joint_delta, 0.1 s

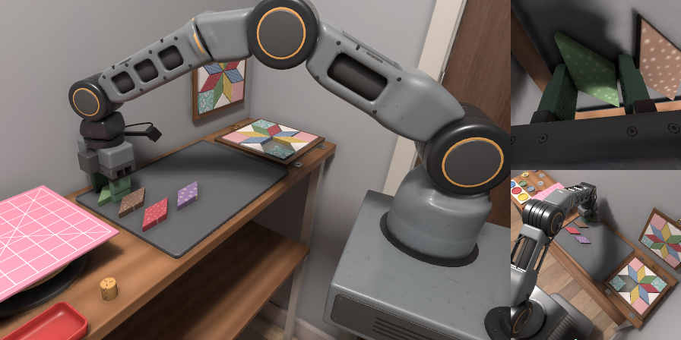R joints -14 57 63 0 60 -67, 632 144 17, -1 -1 -100, -99 16 1, 45. Torso joints 489. Camera 140 590 409, 34 -81 -47, -90 -43 7

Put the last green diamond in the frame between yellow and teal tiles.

R500502497499501501492
